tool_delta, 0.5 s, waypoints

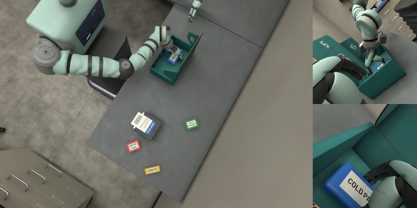R 108 1072 471, 1 100 0, 84 -1 -54, 53, tips 12 5 105, 18 71 105, 4 71 105. L 194 948 652, -13 95 -28, 38 31 87, 70, tips 13 2 104, 17 -80 105, 4 -81 105. Base. Camera 1888, 0 99 16, 100 0 0

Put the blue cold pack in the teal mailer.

R500500463500500500509t500494500i500506500m500506500 L500500500500500500499t500500500i500500500m500500500 B500500500
